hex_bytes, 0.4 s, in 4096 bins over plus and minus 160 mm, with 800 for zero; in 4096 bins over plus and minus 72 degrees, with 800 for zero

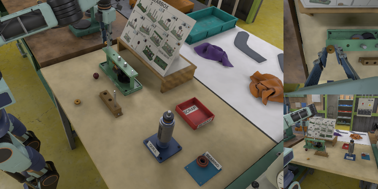R -154 660 1051, 0 100 0, 76 0 -65, 27. Base. Camera 826, 3 71 70, 100 -5 0

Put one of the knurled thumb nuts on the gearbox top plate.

80480387C800800800DF5800800800
